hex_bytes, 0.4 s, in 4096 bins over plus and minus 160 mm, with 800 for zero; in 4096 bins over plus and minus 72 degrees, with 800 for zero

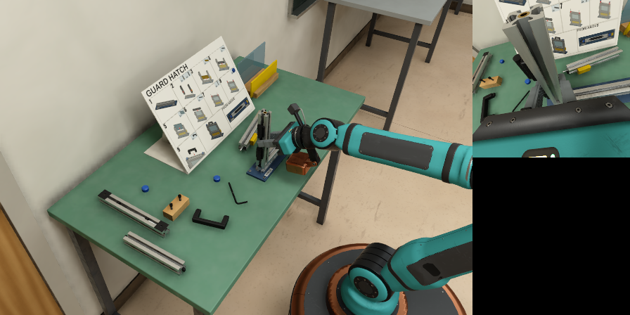R 86 841 976, -73 49 47, 54 0 84, 30. Camera 977, 0 68 73, 100 0 0

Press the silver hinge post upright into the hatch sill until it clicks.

7FD8087FD7FA7FB7FA7E4
